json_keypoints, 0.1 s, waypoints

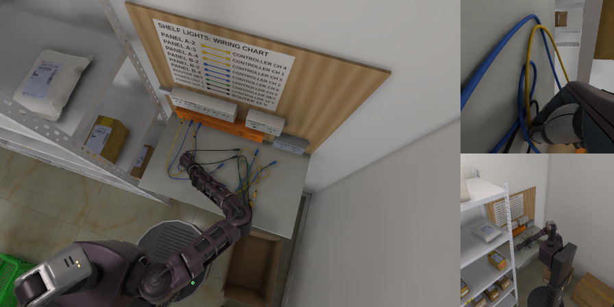R 542 -27 862, 71 3 -70, -5 100 0, 0, tips 12 34 106, 13 46 106, 5 36 62, -9 33 55, -18 33 50. Base. Camera 250 -314 1977, 31 10 -94, 31 -95 1
{"arm": {"points": [457.2, -30.8, 946.0, 542.9, -36.7, 861.6, 541.9, -16.7, 861.6], "thumb": [12.2, 34.1, 105.9], "index": [13.5, 46.0, 106.2], "middle": [4.8, 36.2, 62.0], "ring": [-8.5, 33.4, 55.3], "little": [-18.1, 32.9, 49.9]}, "base": [0.0, 0.0, 0.000]}

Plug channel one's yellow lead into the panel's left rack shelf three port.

{"arm": {"points": [457.9, -29.6, 946.5, 542.9, -36.6, 861.6, 542.1, -16.6, 861.5], "thumb": [13.7, 49.3, 100.9], "index": [16.5, 30.0, 100.2], "middle": [5.4, 36.2, 58.2], "ring": [-8.5, 33.4, 53.2], "little": [-17.6, 32.9, 48.0]}, "base": [-0.2, -0.1, 0.000]}
